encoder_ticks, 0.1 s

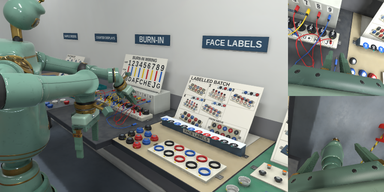R joints 60 98 -59 143 -122 98 -132, 284 -369 157, -1 0 -100, -54 -84 0, 110. L joints 80 20 -81 93 74 -115 128, 599 102 136, 57 22 -79, 36 -93 0, 21. Torso joints 305. Base. Camera 206 -1095 528, 34 90 -28, 93 -36 -1
2729,3167,1380,3669,661,3166,549,110,2962,2274,1125,3107,2888,736,3509,21,305,0,0,2048

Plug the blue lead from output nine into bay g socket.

2730,3168,1382,3671,662,3167,549,110,2967,2233,1112,3137,2959,652,3614,21,304,0,0,2048
